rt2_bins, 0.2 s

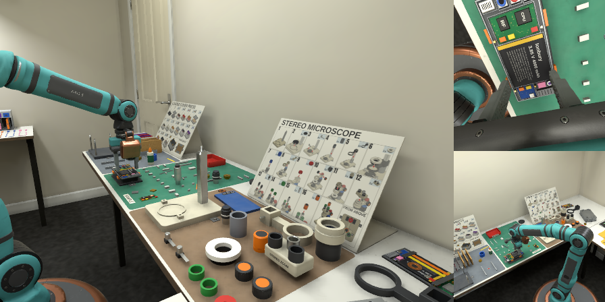R 462 -160 842, 0 1 -100, 69 -72 -1, 61. Base. Camera -507 -795 1182, 94 22 -24, 23 -97 0

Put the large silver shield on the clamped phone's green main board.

0 99 102 125 128 128 106 152 128 128 128
